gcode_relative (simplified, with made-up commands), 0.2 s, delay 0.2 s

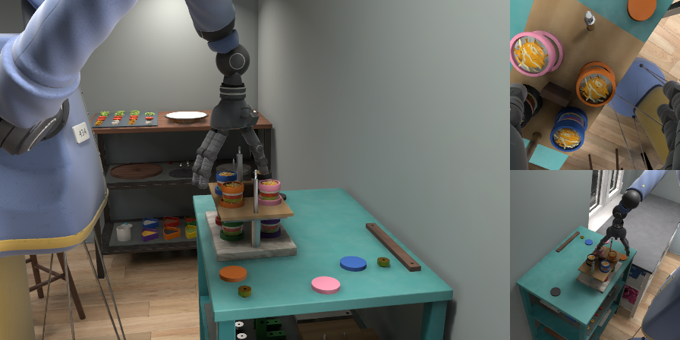R 511 -103 188, -1 0 -100, -86 -51 1, 152, tips 0 -92 177, 15 90 178, -15 90 178. Base. Camera 454 -1282 530, 9 96 -27, 100 -9 0

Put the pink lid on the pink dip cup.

G91 G1 X19.1 Y-24.2 Z11.4 A0.0 B0.0 C-5.0 S124.6
M100 (thumb) 0.0 5.5 0.1
M100 (index) 0.0 -7.2 -0.2
M100 (middle) 0.0 -7.6 -0.2
